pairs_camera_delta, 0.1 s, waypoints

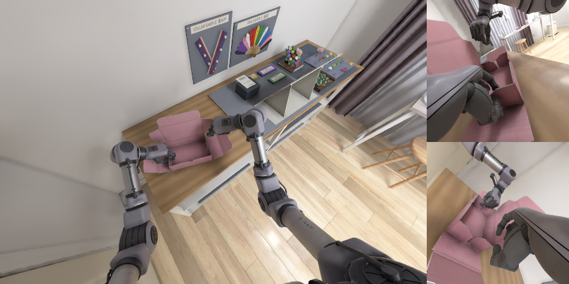R 9 -38 698, -31 23 92, -95 1 -32, 9, tips 15 30 108, 22 64 109, 5 43 75, -11 40 66, -27 37 59. L -219 94 729, 30 48 82, -83 56 -3, 0, tips 15 -41 106, 21 -53 110, 5 -45 63, -12 -42 55, -28 -40 51. Base. Camera 1490, 0 -49 -87

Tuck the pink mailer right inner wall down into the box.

R: position x=+54 y=-11 z=-12 rotation rx=-9.1 ry=-7.0 rz=+1.7 grip=+1 thumb thumb_x=+0 thumb_y=+0 thumb_z=+0 index index_x=+0 index_y=-1 index_z=+0 middle middle_x=+0 middle_y=+0 middle_z=+0 ring ring_x=+0 ring_y=+1 ring_z=-1 little little_x=+0 little_y=+0 little_z=-1 | L: position x=+2 y=+7 z=+8 rotation rx=-1.3 ry=+0.4 rz=-0.3 grip=+1 thumb thumb_x=+4 thumb_y=-19 thumb_z=-11 index index_x=-2 index_y=+19 index_z=-16 middle middle_x=+0 middle_y=+0 middle_z=+0 ring ring_x=+0 ring_y=+0 ring_z=+1 little little_x=+0 little_y=+0 little_z=+0 | base forward=+0 left=+0 turn_left=+0.0
